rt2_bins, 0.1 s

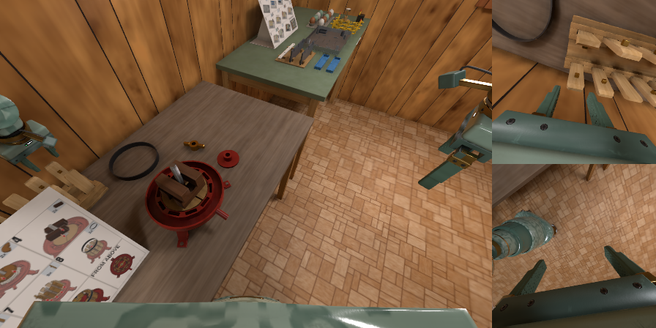R 365 -371 323, 1 1 -100, 70 -71 0, 110. L 490 620 156, 9 25 -96, -93 36 1, 51. Base. Camera 126 1 630, 61 1 -80, 1 -100 0

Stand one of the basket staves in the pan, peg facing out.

0 128 128 128 128 128 128 0 127 128 122 128 128 130 137 128 128 128
